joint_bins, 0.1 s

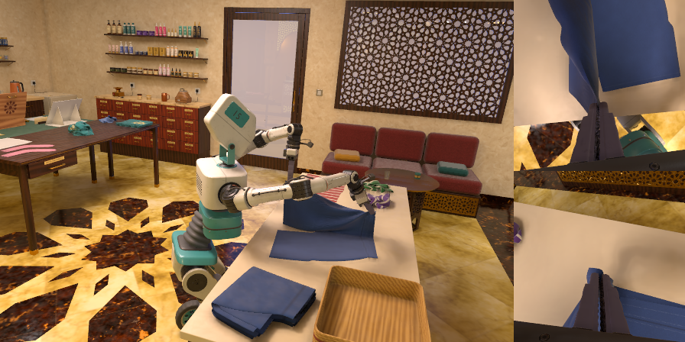R joints 116 39 -117 67 -79 49 -129, 730 -297 153, 65 12 -75, -27 -89 -37, 4. L joints 122 -3 -80 66 124 -104 48, 374 -93 258, -7 -12 -99, -50 -86 14, 3. Torso joints 215. Base. Camera -348 -1710 857, 30 90 -30, 95 -30 5

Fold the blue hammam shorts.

128 128 128 128 128 128 128 10 128 128 128 128 128 128 128 9 128 128 128 128
